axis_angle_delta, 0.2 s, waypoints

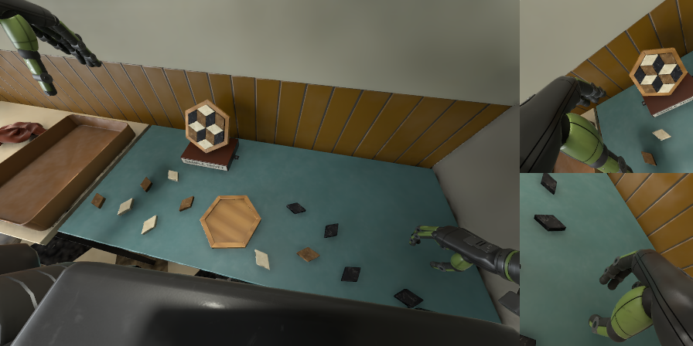R 244 -418 124, -1 0 -100, 89 45 -1, 44, tips 15 17 124, 23 76 125, 7 76 125, -10 40 66, -21 39 60. L 407 426 459, 0 0 -100, -100 0 0, 96, tips 15 12 123, 21 -106 124, 4 -106 125, -13 -107 122, -28 -104 102. Base. Head 7 54. Camera 92 9 624, 58 7 -81, 12 -99 0

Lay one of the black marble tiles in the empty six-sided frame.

right position: -4.3 -0.7 -3.1; rotation: 0.01 0.00 1.00 2.1; gripper: 4.4; thumb: 0.0 0.0 0.0; index: 0.0 0.0 0.0; middle: 0.0 0.0 0.0; ring: 0.0 0.0 -0.1; little: 0.0 0.0 -0.1
left position: 0.0 0.0 0.0
head: 0.0 0.1
